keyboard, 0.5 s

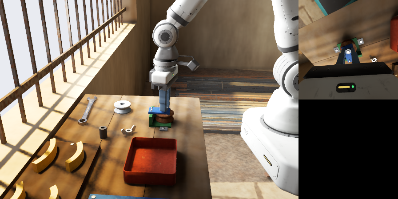R 44 401 849, -1 100 0, -36 0 -93, 18. Camera 456, 0 41 91, 100 1 0

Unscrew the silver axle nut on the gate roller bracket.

> r1 e10 z8
